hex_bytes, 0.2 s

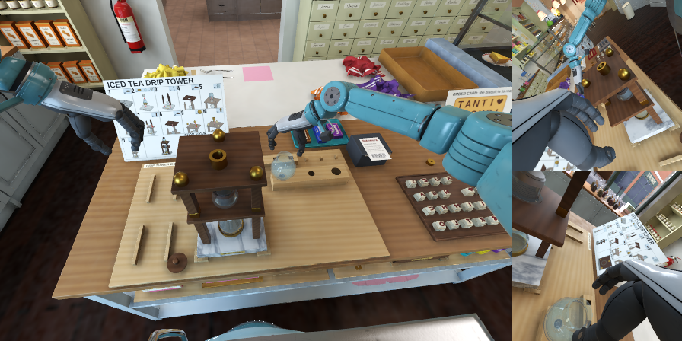R 92 491 483, 0 100 -1, -91 1 42, 69, tips 15 5 124, 24 88 126, 6 89 125. L -271 321 323, 0 100 0, -94 0 -35, 36, tips 16 -21 124, 24 -72 125, 6 -72 125. Base. Camera 1443, 0 78 63, 100 0 0

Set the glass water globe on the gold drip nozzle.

7FE8028997F77FB7F7488800800800800800800800800800800800800800800800A13800800800800800800800800800800800800
